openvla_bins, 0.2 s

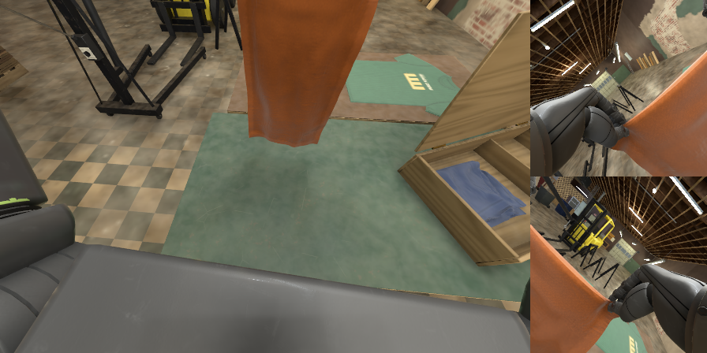R 201 -382 305, -1 4 100, -3 -100 4, 0, tips 13 29 104, 18 41 105, 3 39 106, -10 38 102, -23 39 92. L -30 -411 323, 15 6 99, -27 96 -2, 0, tips 12 -28 103, 18 -38 104, 3 -38 105, -10 -38 102, -23 -68 92. Base. Head 8 58. Camera 637, 0 -53 -85

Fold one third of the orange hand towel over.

128 128 128 129 128 128 0 128 128 128 128 128 128 128 128 128 128 128 128 128 128 128 128 128 128 128 128 128 0 128 128 128 128 128 128 128 128 128 128 128 128 128 128 128 128 128 128 128 128
